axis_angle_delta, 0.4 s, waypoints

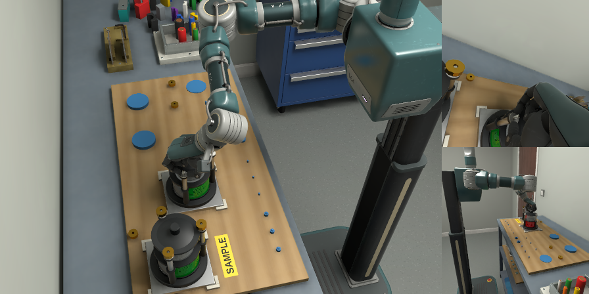R 544 33 155, -1 -4 -100, 86 -51 2, 6, tips 18 31 107, 18 61 108, 7 44 68, -10 42 60, -22 41 54. Base. Camera 627 813 1088, -15 -67 -73, -97 22 0

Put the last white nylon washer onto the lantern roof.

position: 0.1 0.0 0.0; rotation: 0.03 0.02 -1.00 2.5; gripper: 0.2; thumb: 0.0 0.2 -0.1; index: 0.0 -0.3 -0.1; middle: 0.0 0.0 -0.1; ring: 0.0 0.0 0.0; little: 0.0 0.0 0.0
base: 0.0 0.0 0.0
